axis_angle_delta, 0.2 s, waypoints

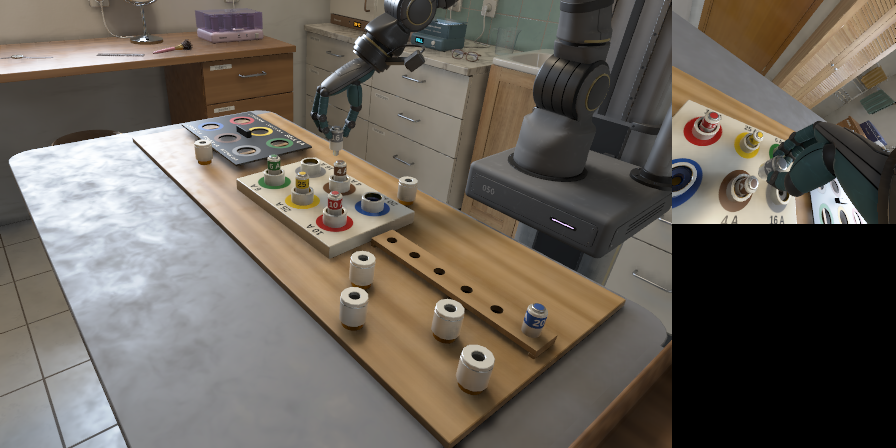R 469 -164 140, 0 1 -100, 89 -46 0, 14, tips 12 27 104, 20 54 106, 5 53 105. Base. Camera 938 408 408, -55 -66 -52, -78 62 4

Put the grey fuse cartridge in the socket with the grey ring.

position: -0.7 -7.4 -1.9; rotation: -0.23 -0.06 -0.97 3.1; gripper: 0.0; thumb: 0.2 1.9 -0.7; index: -0.2 -1.2 -0.4; middle: 0.0 -0.8 -0.3
base: 0.0 0.0 0.0
